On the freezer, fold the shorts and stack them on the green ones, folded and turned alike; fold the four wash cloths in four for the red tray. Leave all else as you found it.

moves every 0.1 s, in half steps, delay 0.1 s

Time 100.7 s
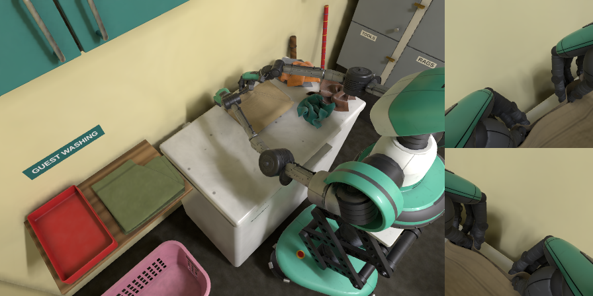C556 R518755510471595489422483560000t514548621i523555626m503558626r488557620l472551610e627703465 L498755492514595528551517416000t516451621i525444626m505444626r488446620l472449609e539715382

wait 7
R495506509507502507500 L495506506509498505500
R489512515512506514500 L489512512517494508500
R491514513511506515500 L488514510517494508500
R493510510508504512500 L489510509513496506500t503478488m500510495
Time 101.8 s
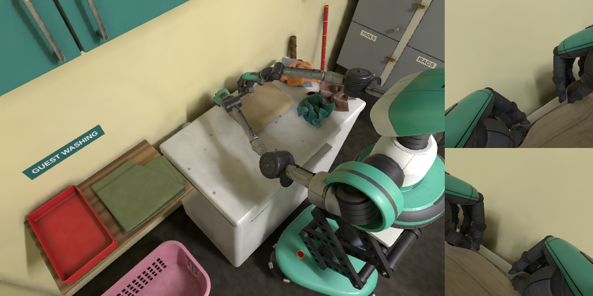C556 R516757513464593495425474561000t514548621i523555626m503558626r488557620l472551610e627705465 L496757494509593536553527419000t516451621i525444626m505444626r488446620l472449609e540718381

R497504506505502507500t504517492i496484493m501491496r500500501l500502500 Lt502485493i495516493m500508496r500499501l500498500
Rt502501499i497494497m501496498l500505500 Lt500501500i496508497m499503498r500498501l500495500
R501500501t501490503i498501499m501498500r500501501l500508500 Lt499511503i497501499m500499499r500497502l500493500
Rt502488504i500501499l501505500 Lt499513504i497500499l500494500
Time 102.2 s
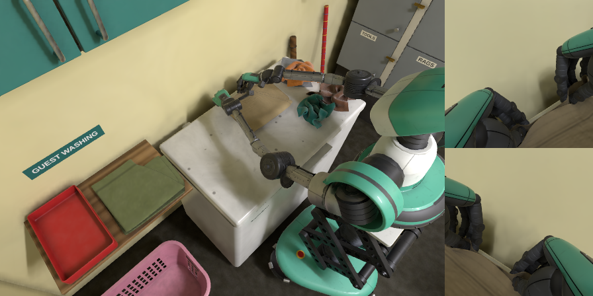C556 R515758514461592498427470561000t514544622i521557626m503559626r488557621l472556610e628706465 L495758495507592539553529421000t515454621i523443626m504444625r488444621l473444609e541718381

Rt502489503m501498499l500504500 Lt500513504i497500499m500498500
Rt501491501i500502499m500501499r500502501l500503500 Lt500510502i498497500m500497501r500498500l500496500
Rt501492500i500503499m500503499r500503501l500504500 Lt500505500i499497500m500497500r500497500l500496500
Rt500494500i500502500m500503500 Lt500503500i500497500m500498500
